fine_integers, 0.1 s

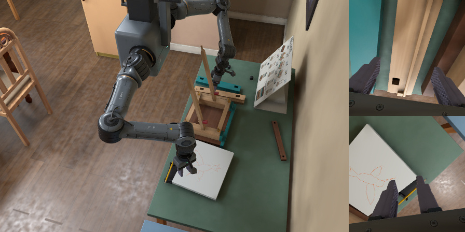R 331 -500 213, 0 0 -100, -64 -77 0, 34. L 339 233 77, -14 0 -99, -2 -100 1, 91. Base. Camera 520 -1227 1464, -20 63 -75, 96 27 -2
33107,-49958,21319,29529,-10715,-21,3423,33867,23344,7670,31295,-371,-2186,9066,0,0,0

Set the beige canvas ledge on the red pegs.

33102,-49973,21321,29545,-10722,-1,3423,33643,23301,6038,31296,-371,-2197,9066,9,7,-4
